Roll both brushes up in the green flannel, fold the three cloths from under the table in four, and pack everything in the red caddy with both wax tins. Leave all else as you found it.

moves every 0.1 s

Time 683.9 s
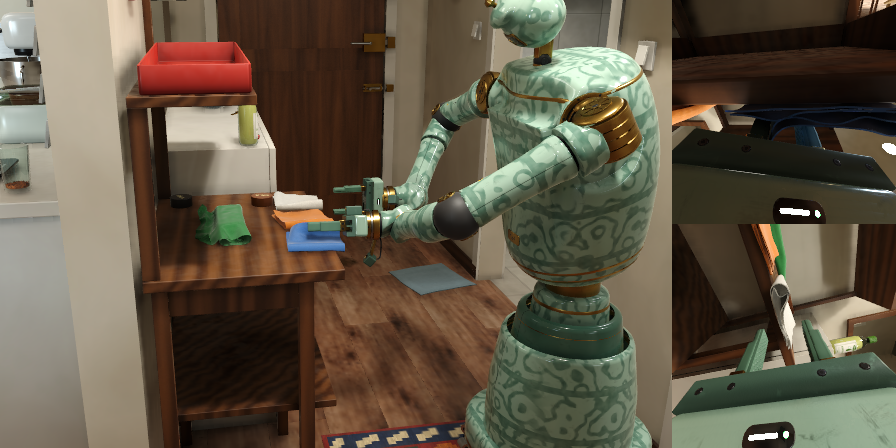C519 R496638707402499481501400500049e579592763 L482632632400501492508472404029e557607572

L500500502510500501500
L500500503510500501500
L501500504510500501500e500500503
L501500504509500501500
L501500504508500501500
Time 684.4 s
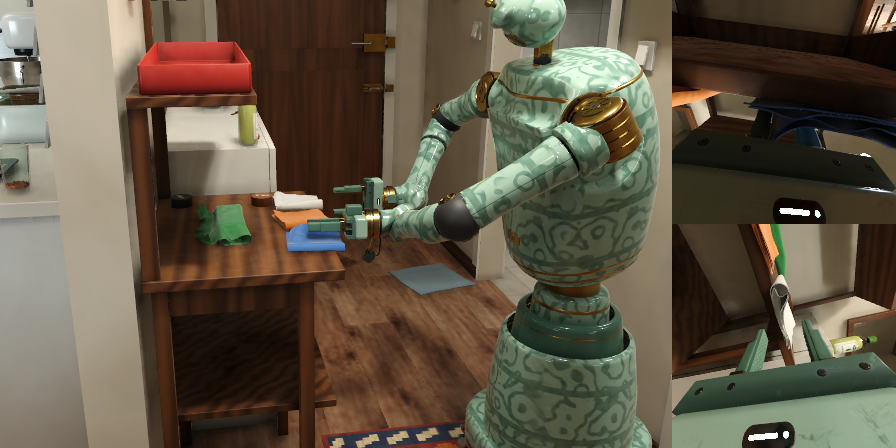C519 R496638707402499481501400500049e579592763 L482632634400500492508489401029e558608574

L500500505507500501500
L500500507506500500500
L500499508505500500500
L500499511504500500500
L499499512503500501500
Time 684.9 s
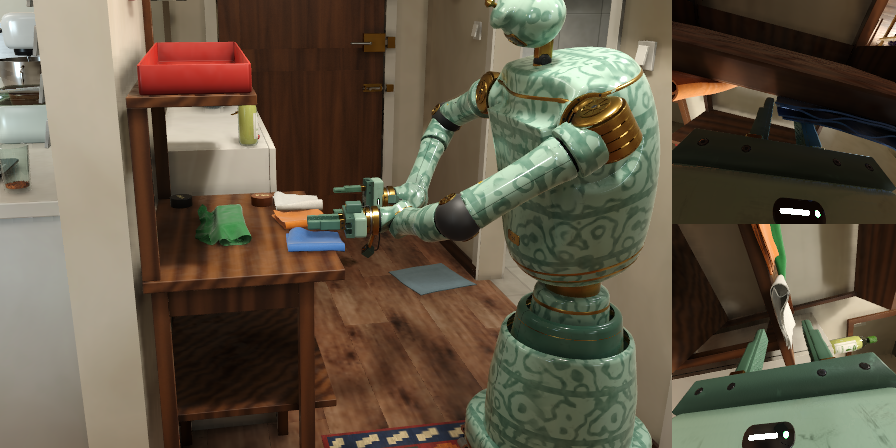C519 R496638707402499481501400500049e579592763 L482631638400501492508499400029e559609577

L500499508
hold
L500501500
hold
hold
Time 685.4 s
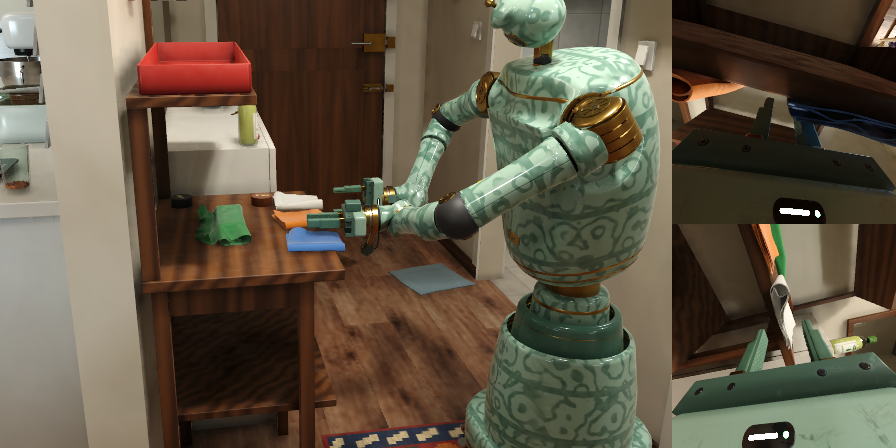C519 R496638707402499481501400500049e579592763 L482631640400500492508500400029e559609579

R501501497 L508495499502500500503
R501501494 L515490498504500500500
R501500492 L519489497505500500500
R501500492 L519492498506499501500
R502501491 L519496497509499502500
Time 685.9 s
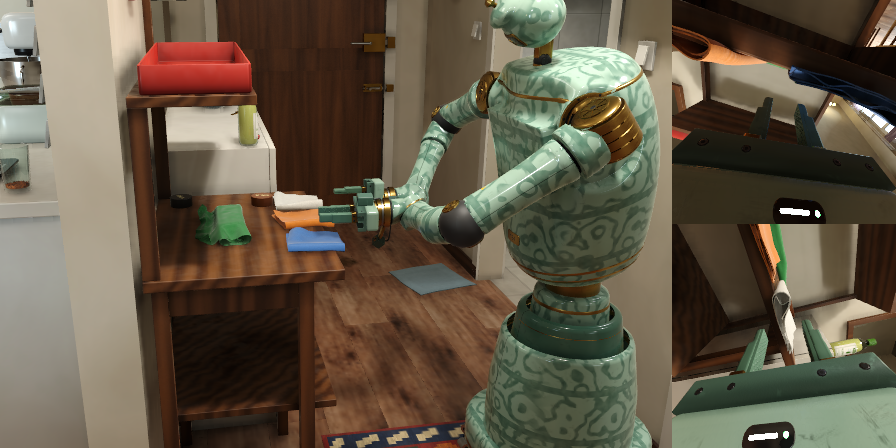C519 R496638703402499481501400500049e579594762 L490627639400501491509508401032e560612575

R502501491 L518499497513500502504
R502501490 L518500495515500502500
R502501489 L518501495515500501500e509511492
R502501488 L518501495516500501500e509511493
R502501488 L517501495517500502504e510511494
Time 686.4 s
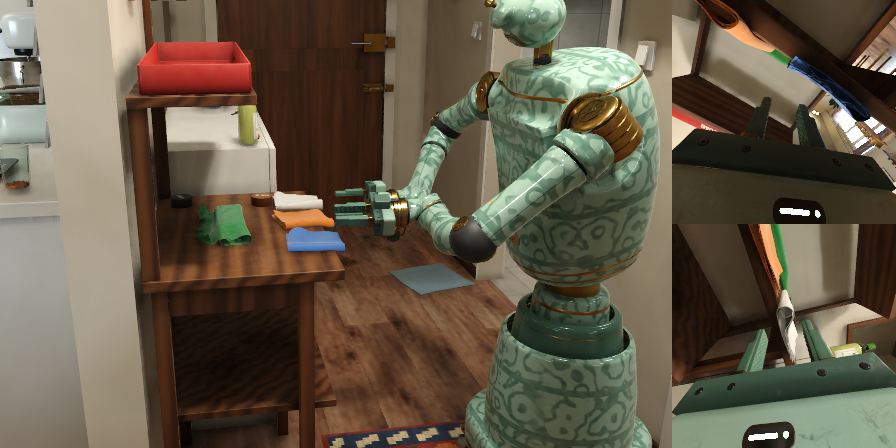C519 R497638698402499481501400500049e578597760 L499627637400501492508535407040e566618571

R502501487 L516502495517499502500
R502500487 L515501495517499502500
R502500487 L512501495518500502500
R503500487 L510502494518500502504
R503501487 L507502494518499502500
